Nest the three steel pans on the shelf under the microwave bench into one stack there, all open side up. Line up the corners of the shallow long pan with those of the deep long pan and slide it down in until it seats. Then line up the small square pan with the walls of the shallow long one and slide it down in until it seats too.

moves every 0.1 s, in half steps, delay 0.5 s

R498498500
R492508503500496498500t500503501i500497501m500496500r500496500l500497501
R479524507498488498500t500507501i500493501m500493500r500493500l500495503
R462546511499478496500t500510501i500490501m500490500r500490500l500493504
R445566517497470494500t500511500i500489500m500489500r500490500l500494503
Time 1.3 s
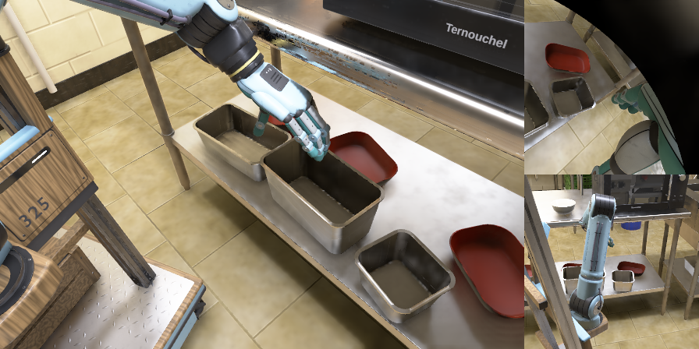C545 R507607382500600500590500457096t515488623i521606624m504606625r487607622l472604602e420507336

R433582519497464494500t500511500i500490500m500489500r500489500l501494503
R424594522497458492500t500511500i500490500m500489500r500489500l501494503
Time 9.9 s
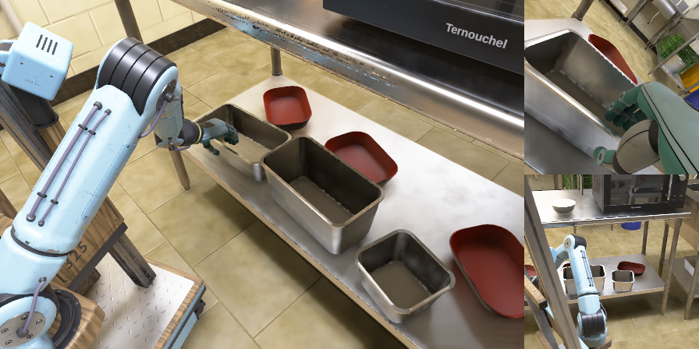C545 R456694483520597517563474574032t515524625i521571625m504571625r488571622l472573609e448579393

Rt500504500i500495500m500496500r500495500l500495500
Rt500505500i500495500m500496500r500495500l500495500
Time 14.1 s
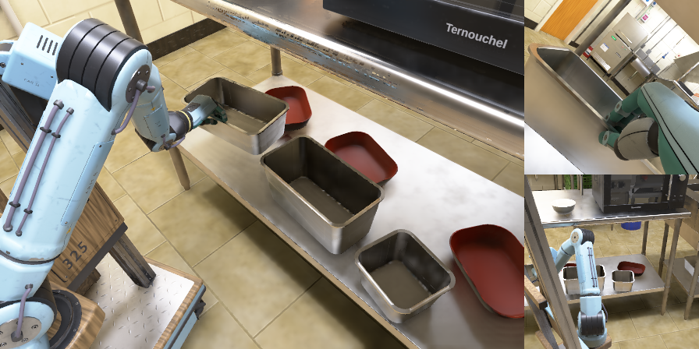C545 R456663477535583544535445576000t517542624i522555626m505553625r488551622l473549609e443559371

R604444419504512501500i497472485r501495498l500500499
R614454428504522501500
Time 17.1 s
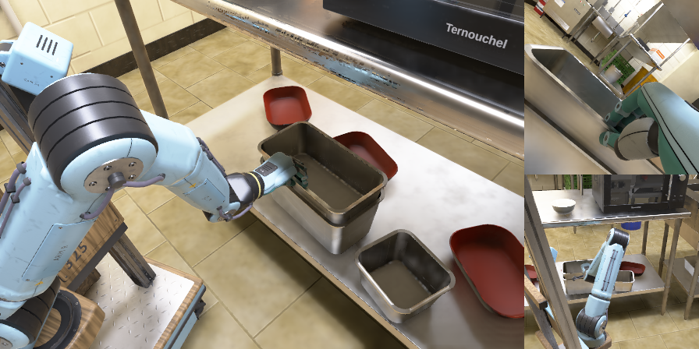C545 R508671416547583531558445560000t515542624i521554626m503553625r488552622l473550609e459563333

hold
R500496500
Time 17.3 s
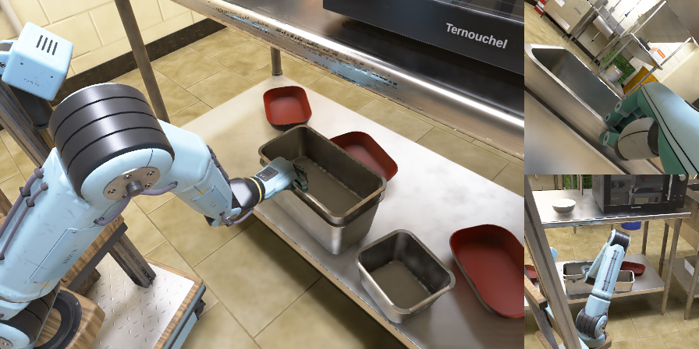C545 R508674417547583531558445560000t515542624i521554626m503553625r488553622l473550609e461565334

hold
Rt500534482i497471484
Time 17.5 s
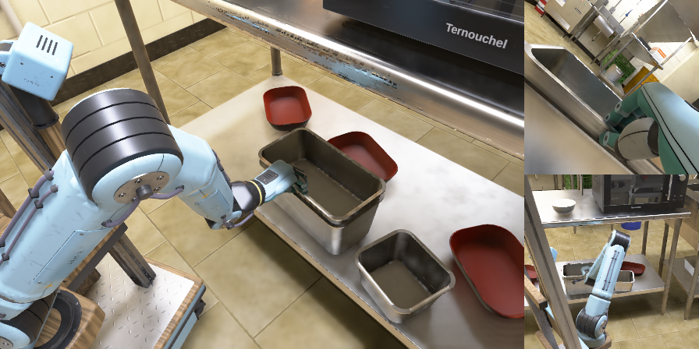C545 R508675417547583531558445560000t515542624i521554626m503553625r488553622l473550609e462566334

hold
R498498500500500500500t500526488i498477489m501495498r501495498
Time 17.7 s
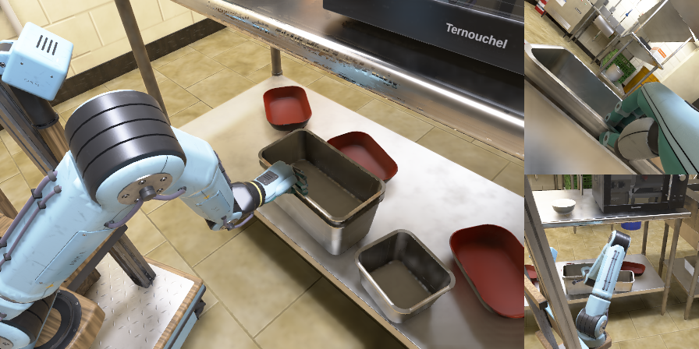C545 R508675417547583531558445560000t515542624i521554626m503553625r488553622l473550609e462566334

Rt500509497i499492497m500498499r500498499
R498496500t500499500i501500500m500501500r500501500l500501500
Ri501500500
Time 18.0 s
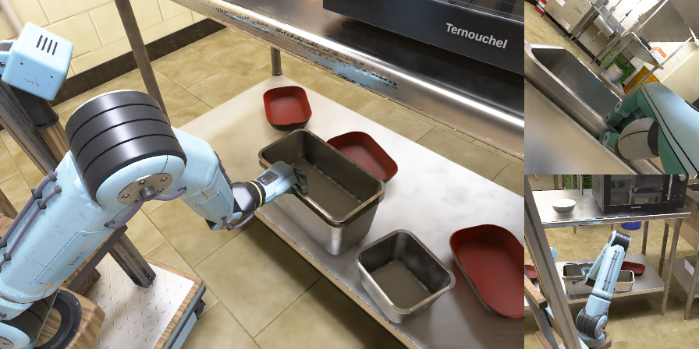C545 R508675417547583531558445560000t515542624i521554626m503553625r488553622l473550609e462566334

R498494500t500499500i500500499r500501500l500502500
Ri499500499m500501499r500501500l500502500
R500494500t500498499i499502499m500503499r500503499l500504500
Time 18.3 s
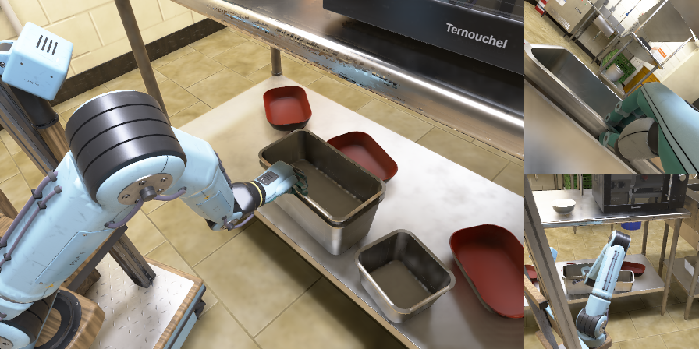C545 R508675417547583531558445560000t515541624i521554626m504554625r488553622l473550609e462566334

R500494500t500493499i500506499m500507499r500507499l500507500
R500492500t499489499i500509499m500510500r500508499l498513500
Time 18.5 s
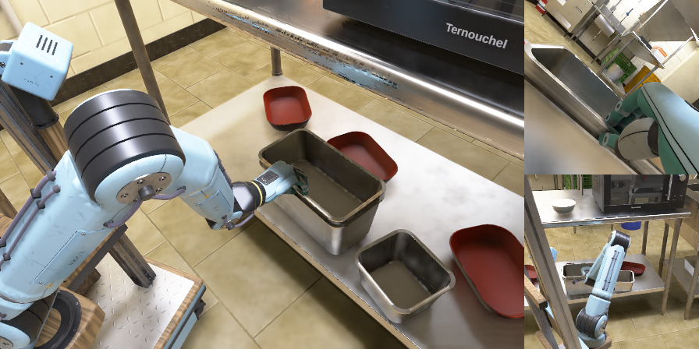C545 R508675417546583530558445560001t516540625i522556627m503555626r487554623l473550609e462566334

R498492500t499488500i500510500m500511501r500509500l500510500
R498488500t500489501i500509501m501511501r500510500l499514500
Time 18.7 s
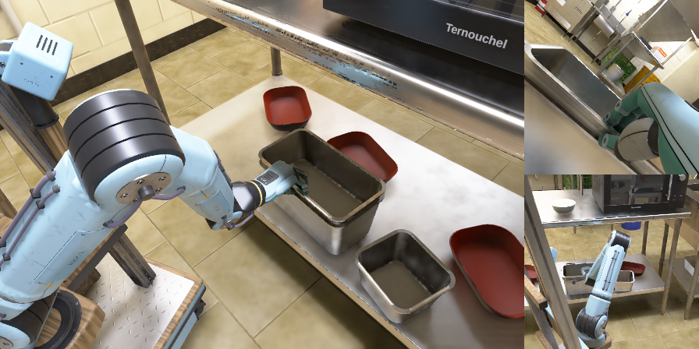C545 R508675417547583531558445560002t516539625i521557626m503555625r487555623l473552609e462565334

R496478497t500490501i500509501m501510501r500510500l499513500
R497462496i500506500r500509500l500511500
